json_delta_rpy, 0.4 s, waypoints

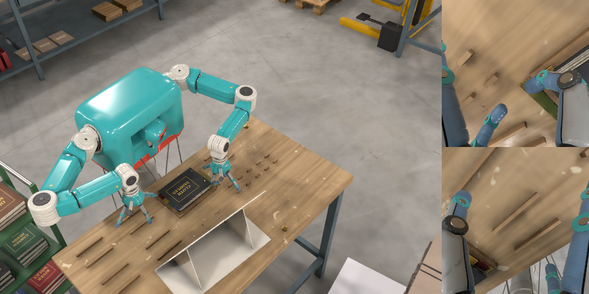R 299 -274 93, 2 0 -100, -100 4 -2, 126, tips 0 -73 123, 95 0 110, 0 72 124, -96 0 109. L 432 80 52, 1 1 -100, -3 -100 -1, 33, tips 0 23 111, 96 0 109, 0 -23 111, -96 0 109. Base. Camera 1271 -843 1494, -47 53 -71, 77 64 -4

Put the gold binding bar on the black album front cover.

{"right": {"position": {"x": -0.3, "y": 0.2, "z": 0.2}, "thumb": {"thumb_x": 0.0, "thumb_y": 0.3, "thumb_z": 0.0}, "index": {"index_x": 1.3, "index_y": 0.0, "index_z": -1.5}, "middle": {"middle_x": 0.0, "middle_y": -0.7, "middle_z": 0.1}, "ring": {"ring_x": 0.6, "ring_y": 0.0, "ring_z": 0.5}}, "left": {"position": {"x": -57.2, "y": 21.5, "z": -3.1}, "rotation": {"roll": 0.5, "pitch": -14.5, "yaw": 9.7}, "thumb": {"thumb_x": 0.0, "thumb_y": -0.6, "thumb_z": 0.0}, "index": {"index_x": 0.3, "index_y": 0.0, "index_z": -0.2}, "middle": {"middle_x": 0.0, "middle_y": -0.1, "middle_z": -0.1}, "ring": {"ring_x": 0.0, "ring_y": 0.0, "ring_z": -0.2}}}
